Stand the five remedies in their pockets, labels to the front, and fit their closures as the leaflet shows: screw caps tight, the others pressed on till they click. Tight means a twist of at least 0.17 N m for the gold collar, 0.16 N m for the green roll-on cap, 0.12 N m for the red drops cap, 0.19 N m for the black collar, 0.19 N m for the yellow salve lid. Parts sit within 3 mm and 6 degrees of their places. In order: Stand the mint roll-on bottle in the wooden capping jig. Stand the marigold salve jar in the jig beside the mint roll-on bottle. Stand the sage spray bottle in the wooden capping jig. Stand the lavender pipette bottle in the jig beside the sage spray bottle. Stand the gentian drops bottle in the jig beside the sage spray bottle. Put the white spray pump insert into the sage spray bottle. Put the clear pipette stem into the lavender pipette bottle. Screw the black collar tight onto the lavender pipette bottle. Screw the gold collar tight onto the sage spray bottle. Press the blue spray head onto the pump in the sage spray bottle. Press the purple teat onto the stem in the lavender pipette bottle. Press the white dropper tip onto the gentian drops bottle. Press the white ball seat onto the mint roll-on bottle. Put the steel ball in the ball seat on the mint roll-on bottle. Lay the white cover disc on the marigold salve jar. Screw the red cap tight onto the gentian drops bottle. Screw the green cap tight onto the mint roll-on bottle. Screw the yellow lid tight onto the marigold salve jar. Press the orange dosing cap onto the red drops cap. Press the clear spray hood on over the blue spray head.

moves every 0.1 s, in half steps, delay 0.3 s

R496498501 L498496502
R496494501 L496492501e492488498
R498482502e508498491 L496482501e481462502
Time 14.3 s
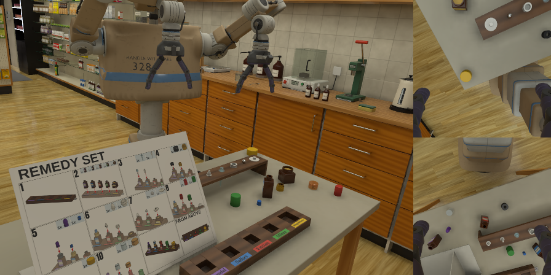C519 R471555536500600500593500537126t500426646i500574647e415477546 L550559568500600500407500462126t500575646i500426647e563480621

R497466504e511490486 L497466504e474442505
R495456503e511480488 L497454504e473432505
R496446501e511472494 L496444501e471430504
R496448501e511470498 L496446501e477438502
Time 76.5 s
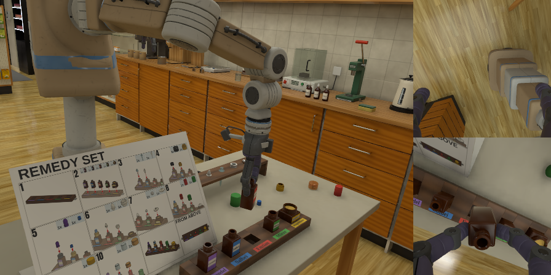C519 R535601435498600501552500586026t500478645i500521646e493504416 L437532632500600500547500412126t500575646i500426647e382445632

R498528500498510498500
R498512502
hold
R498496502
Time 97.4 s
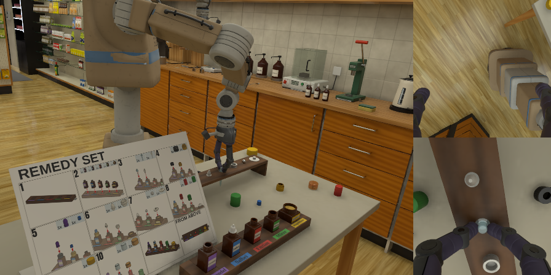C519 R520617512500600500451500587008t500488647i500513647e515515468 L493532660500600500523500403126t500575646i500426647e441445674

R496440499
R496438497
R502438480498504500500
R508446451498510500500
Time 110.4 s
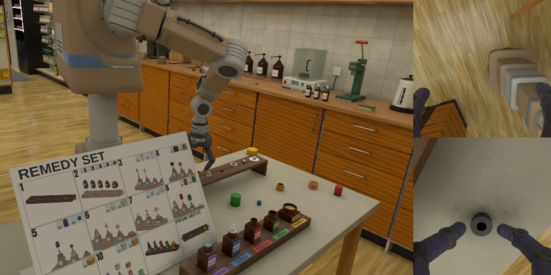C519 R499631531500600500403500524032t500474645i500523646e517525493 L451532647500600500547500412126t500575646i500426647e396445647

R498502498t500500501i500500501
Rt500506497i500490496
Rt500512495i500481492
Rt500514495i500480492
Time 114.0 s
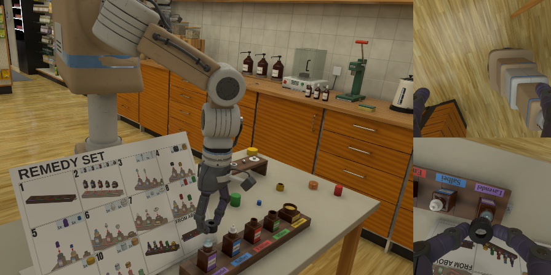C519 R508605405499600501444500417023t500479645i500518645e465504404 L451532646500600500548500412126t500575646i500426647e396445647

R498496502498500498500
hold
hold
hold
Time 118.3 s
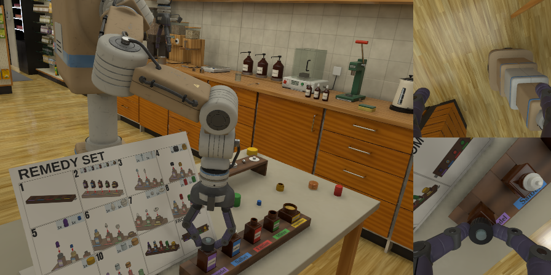C519 R508615405500600500595500468023t500479645i500518645e461521406 L451532646500600500547500412126t500575646i500426647e396445647

R498498500500558500500
R498498500500528500500
hold
R498498502500502498500
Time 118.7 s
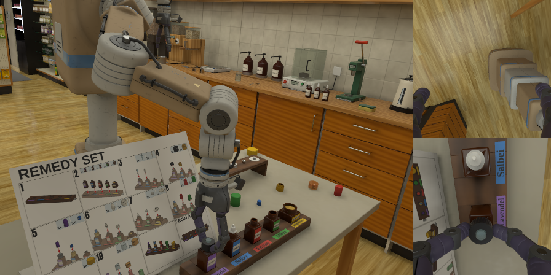C519 R509615404500600500551500414023t500479645i500518645e461522407 L451532646500600500547500412126t500575646i500426647e396445647

hold
hold
R498498500500496500500t500511497i500484495
R498498500500492500500t500504499i500495499
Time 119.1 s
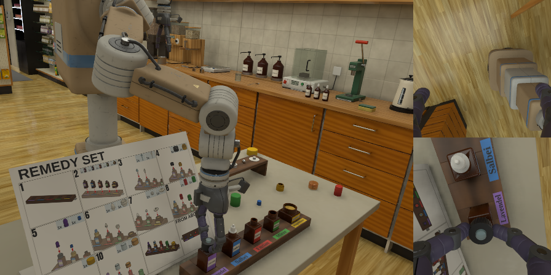C519 R509615404500600500543500410023t500479645i500518645e461523407 L451532646500600500547500412126t500575646i500426647e396445647

Rt500499500i500501500
R498498502500492500500t500497500i500503500
R498498502500468500500
R498498502500438500500
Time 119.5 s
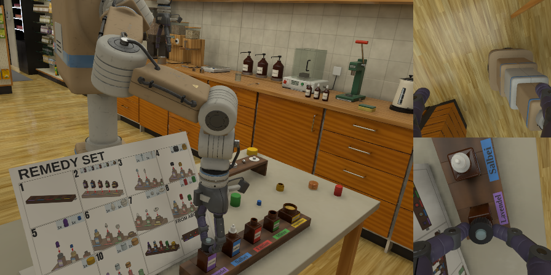C519 R509615404500600500546500411025t500478645i500519645e461522407 L451532646500600500548500412126t500575646i500426647e396445647

R496496501498412500500t500501500
R496494501500398498500t500499500i500503500e505478495
R496494501500392500500i500504501
R498494500500394500500t500498501
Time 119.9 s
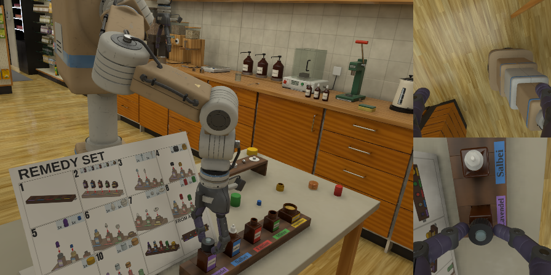C519 R509615404500600500571501430029t500476645i500521645e462519406 L451532646500600500547500412126t500575646i500426647e396445647

R498496502500392500500
R498496502500392498500e507478497
R496494501500396500500i500501500
R496494501500392500500
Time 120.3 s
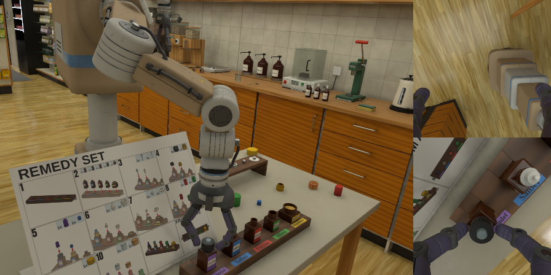C519 R508614404499600500599501514034t500474646i500525646e465513405 L451532646500600500548500412126t500575646i500426647e396445647

R496496501500394500500e512482500
R498496502500392500500
R498496500500394500500
R498496502500392500500e510484502
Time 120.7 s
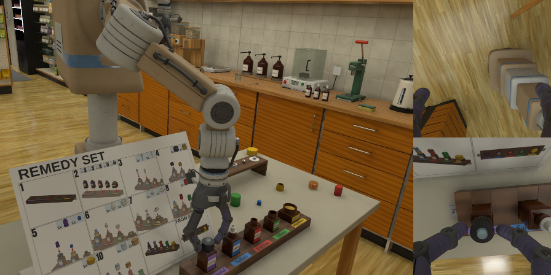C519 R508614404500600500567500574035t500474646i500526646e467508404 L451532646500600500547500412126t500575646i500426647e396445647

R496496501500394498500
R496496499500392498500
R496498499500394500500
R498498502498396500500e512492502
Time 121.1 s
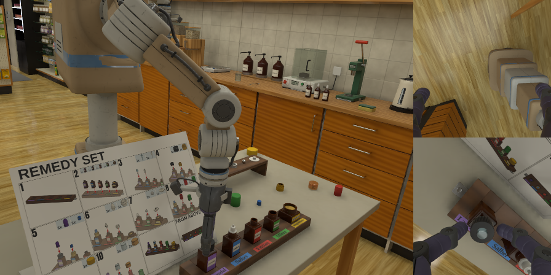C519 R508614405500600500493500600035t500474646i500526646e469505405 L451532646500600500547500412126t500575646i500426647e396445647

R498496502498392500500
R498496502500396498500t500505500i500496500
R498496502500420500500
R498496500500448500500t500505500i500496500
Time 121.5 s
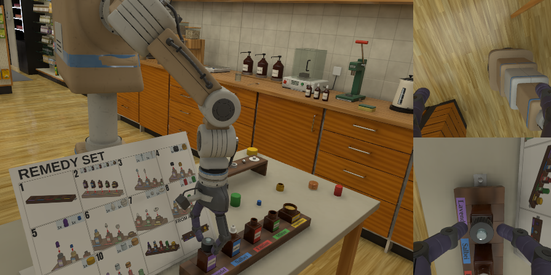C519 R508614404500600500417500555035t500474646i500526646e472502405 L451532646500600500547500412126t500575646i500426647e396445647

R498498500500474500500t500505500i500496500
Rt500501500i500496500
Rt500503499i500495499
R496496501500506500500t500510496i500486495
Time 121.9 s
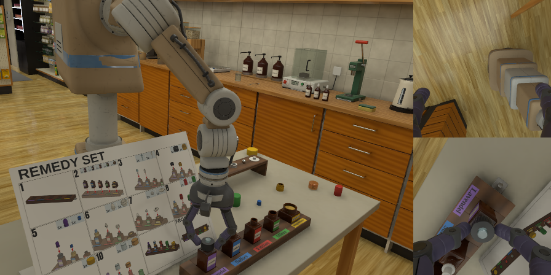C519 R508614404500600500401500515026t500479646i500522646e473500406 L451532646500600500547500412126t500575646i500426647e396445647

R498498502500532500500t500516493i500479491e494508501
R498500502500562498500t500517493i500477490
R496498501500586500500i500477491
R496498501500600500500
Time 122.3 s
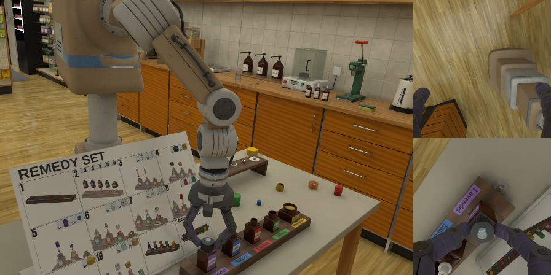C519 R508614404500600500402500519024t500480646i500520646e473501406 L451532646500600500548500412126t500575646i500426647e396445647

R498498500500608500500e506498501
R498498502500606500500
R498498502500608500500
R498496502500608500500e504496501
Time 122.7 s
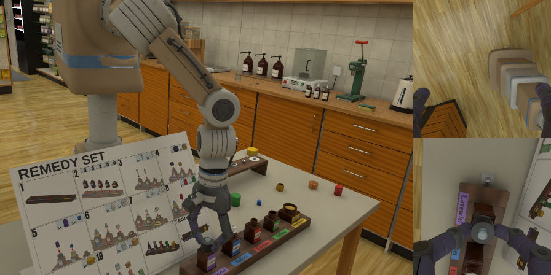C519 R508614404500600500435500576023t500481645i500520646e472502405 L451532646500600500547500412126t500575646i500426647e396445647

R496498499500606500500
R498498502500608500500
R498496502500608500500
R498498502500608500500e508496502
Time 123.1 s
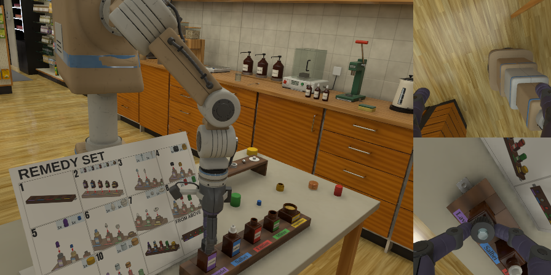C519 R508614404500600500511500599023t500481645i500520646e473502405 L451532646500600500547500412126t500575646i500426647e396445647

R498498500500606500500
R498496502500606498500
R498498502500608498500e498500500
R498498500500608500500
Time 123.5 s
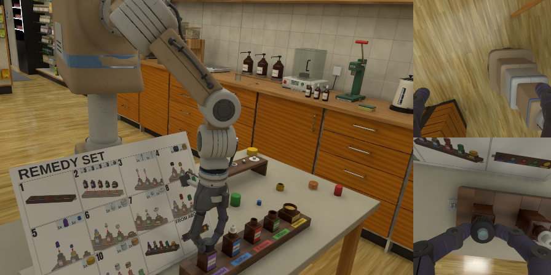C519 R508615404499600500585501552023t500481645i500520646e473502406 L451532646500600500548500412126t500575646i500426647e396445647

R498496500500608500500e506496501
R498498502500606500500
R498498502500606500500
R498496502500604500500
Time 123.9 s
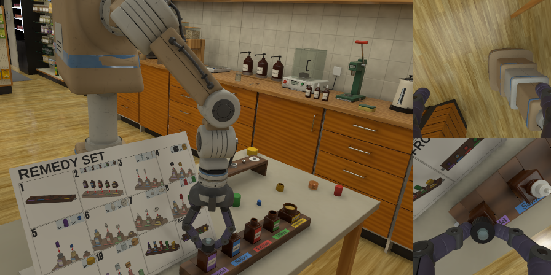C519 R508615404500600500599500483023t500481645i500520646e473501406 L451532646500600500547500412126t500575646i500426647e396445647

R496498499500580498500
R496498499500552500500e494510499
R498496502500528500500
hold
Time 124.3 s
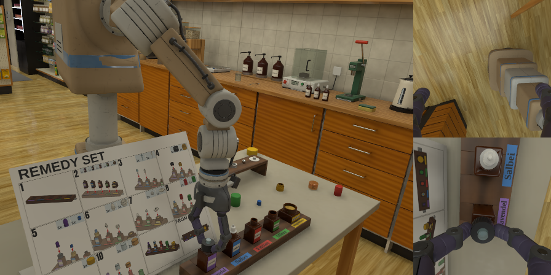C519 R508615404500600500555500416023t500481645i500520646e472502405 L451532646500600500547500412126t500575646i500426647e396445647

hold
R496498501500496500500t500512496i500483494
R496498501500494500500t500504499i500494499
R498496500t500499500i500501500
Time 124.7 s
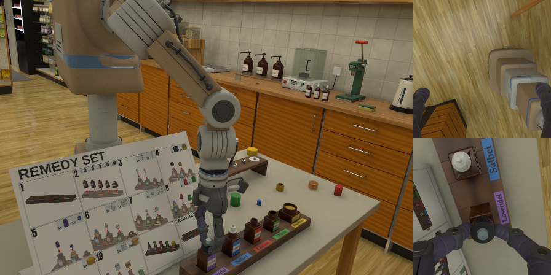C519 R508615404500600500544500410023t500481645i500520646e471503405 L451532646500600500548500412126t500575646i500426647e396445647

R498496500500494500500t500497500i500503500
R498498500500466500500t500496500i500504500
R498498502500434500500
R498496502500408500500i500501500
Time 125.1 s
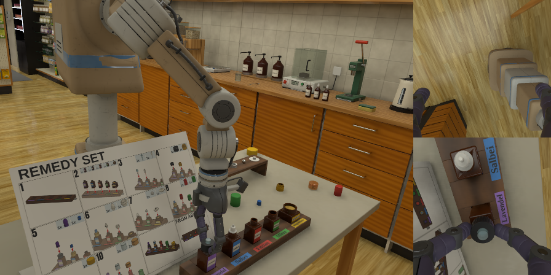C519 R508615404500600500546500411026t500479646i500522646e471503405 L451532646500600500548500412126t500575646i500426647e396445647

R496496501500394500500t500498500i500501500
R498496502500390498500
R498496502500386498500i500501500e506496501
R498496502500386500500t500499500
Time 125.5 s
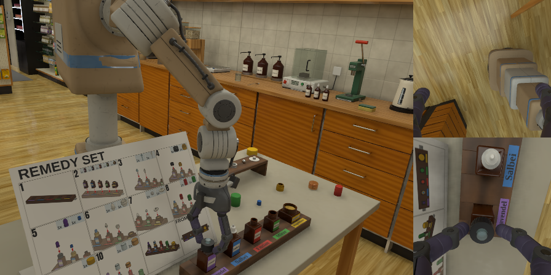C519 R508615404499600500585501448032t500476646i500524646e474501406 L451532646500600500547500412126t500575646i500426647e396445647

R498496500500388500500i500501500
R498496502500386500500
R496496501498388500500
R496496501498388500500
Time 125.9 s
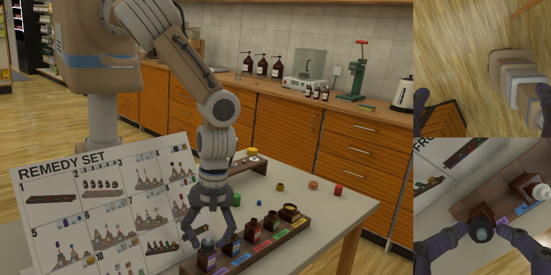C519 R508615404500600500595500530035t500474646i500525646e475500406 L451532646500600500548500412126t500575646i500426647e396445647

R498496500500386500500e504500499
R498498500500388500500
R498498500500388500500
R498496502500388500500
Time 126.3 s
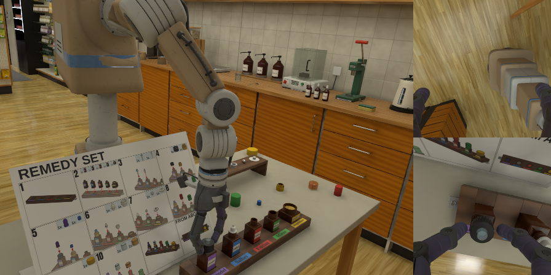C519 R508614404500600500540500592036t500474646i500526646e476498407 L451532646500600500547500412126t500575646i500426647e396445647

R498496502500388500500
R498496502500386500500
R498496502500386498500
R496498501500388498500e498500498
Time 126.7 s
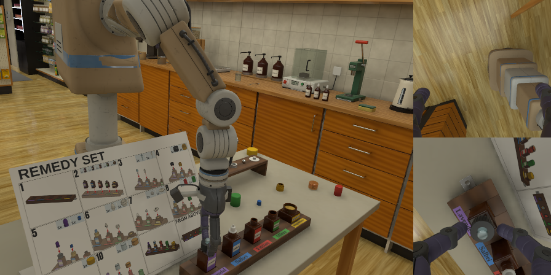C519 R508615404500600500458500591036t500474646i500526646e478497407 L451532646500600500547500412126t500575646i500426647e396445647

R496498499498392500500t500505500i500496500
R498496500498418500500
R498496502500442500500t500505500i500496500
R498496502500470500500t500505500i500496500
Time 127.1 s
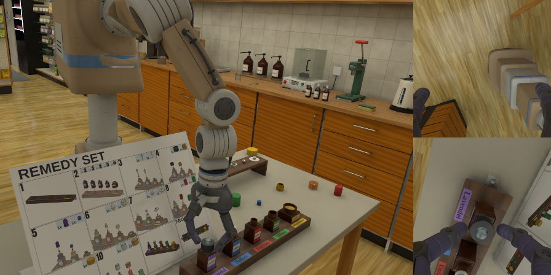C519 R508615405500600500404500528035t500474646i500526646e478497407 L451532646500600500547500412126t500575646i500426647e396445647

Rt500505500i500496500
Rt500504498i500493498
R496498501500506500500t500514494i500478491
R496498501500534500500t500523489i500466483
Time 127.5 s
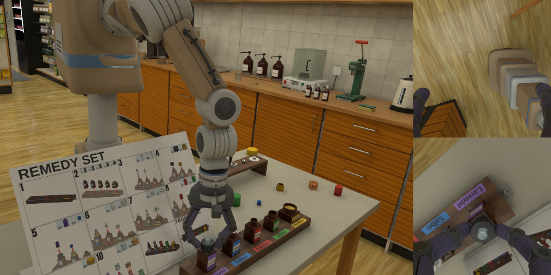C519 R508614404500600500400500492026t500480646i500522647e479496408 L451532646500600500547500412126t500575646i500426647e396445647

R498498500500564498500t500525488i500463481
R498498500500590500500t500526488
R498498502500604500500i500464481
R498498502500610500500
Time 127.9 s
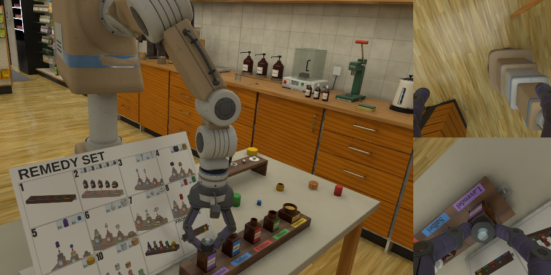C519 R508615404500600500400500509022t500481645i500520646e478497408 L451532646500600500547500412126t500575646i500426647e396445647

R496498501500614500500t500525488e493508494
R498498502500612500500
R498498502500610500500
R498498502500610500500
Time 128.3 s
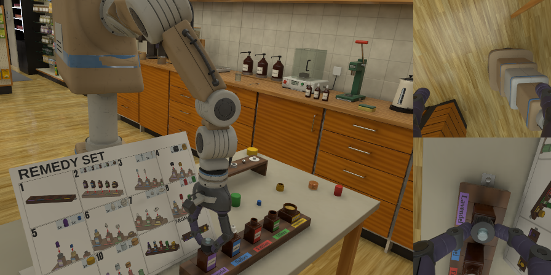C519 R508615404500600500445500584022t500481645i500520646e478498407 L451532646500600500547500412126t500575646i500426647e396445647

R498498502500612500500
R498498500500612498500
R498498500500610498500e493508496
R498498502500612500500
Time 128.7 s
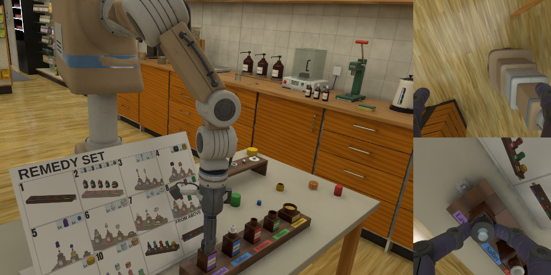C519 R508615404500600500516500599022t500481645i500520646e477498407 L451532646500600500548500412126t500575646i500426647e396445647

R498498502500610500500
R498498502500614500500
R498498502500610500500e493510496 Le502498500
R498498500500612498500
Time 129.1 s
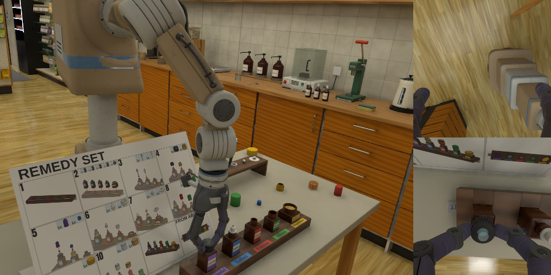C519 R508615404500600500584500554022t500481645i500520646e476500406 L451532646500600500548500412126t500575646i500426647e396446646

R498498500500610498500
R496496499500586500500e504498501
R498496502500554500500
R498498502500528500500
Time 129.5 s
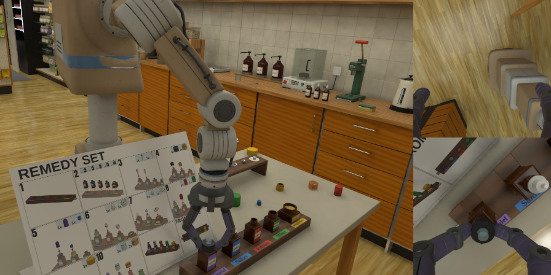C519 R508615404500600500593500464022t500481645i500520646e474501406 L451532646500600500548500412126t500575646i500426647e396445646

hold
hold
hold
R498496500500514500500
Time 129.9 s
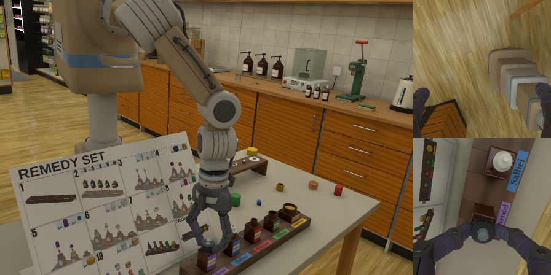C519 R508615405500600500581500442022t500481645i500520646e474501406 L451532646500600500547500412126t500575646i500426647e396445647

R498496500500524500500
R498498500500518500500
hold
hold
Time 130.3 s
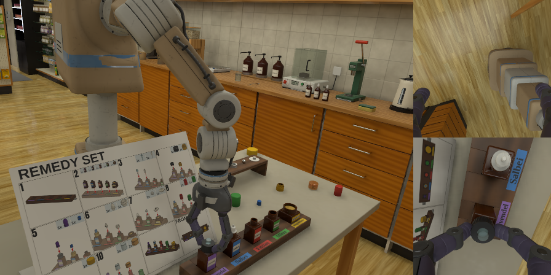C519 R508615404499600500578500437022t500481645i500520646e474501406 L451532646500600500548500412126t500575646i500426647e396445647

R498496500t500520491i500472487
R498494502t500507498i500490497
R496492501t500499500i500501500
R496488499t500497500i500503500
R498476500t500496500i500504500
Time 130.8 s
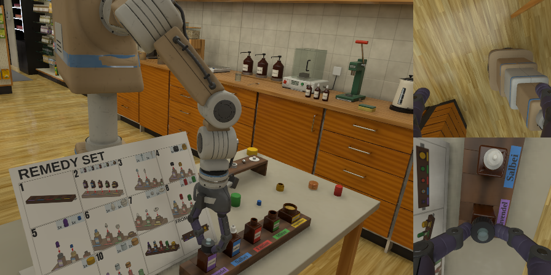C519 R508615404499600500575500434022t500481645i500520646e474501406 L451532646500600500548500412126t500575646i500426647e396445647

R499462504500500498500t500498500i500501500
R503454517500492500500t500494500i500505500
R512456533500482500500
R527470560500458500500
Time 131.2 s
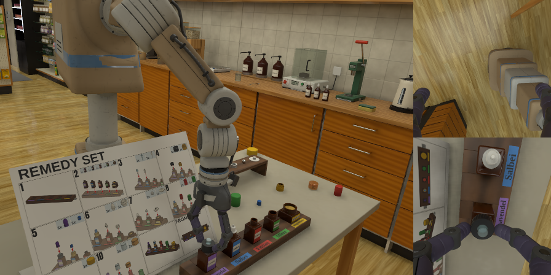C519 R508612404500600500575500434030t500477646i500524646e471499405 L451532646500600500547500412126t500575646i500426647e396445647

R539482588500432500500t500498500i500502500
R547492601500420502500
R550496608500416502500
R548498608500416500500
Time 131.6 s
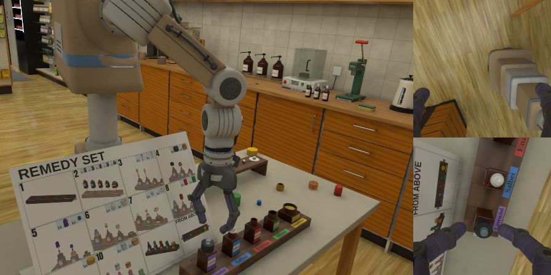C519 R513604414500600500588500453039t500472646i500528646e474498406 L451532646500600500548500412126t500575646i500426647e396445647

R541498598500416500500
R534500582500416500500
R526502564500420500500
R518506542502436500500
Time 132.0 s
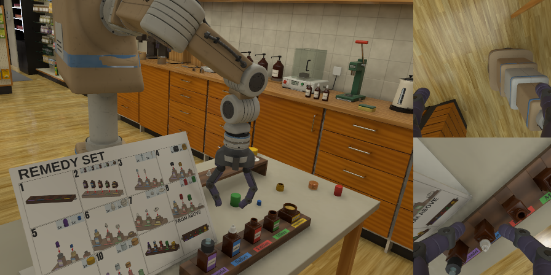C519 R523604437500600499599500514041t500471646i500528646e490502413 L451532646500600500547500412126t500575646i500426647e396445647

R509510524502452500500
R502506511500474498500
hold
R498498502500500500500
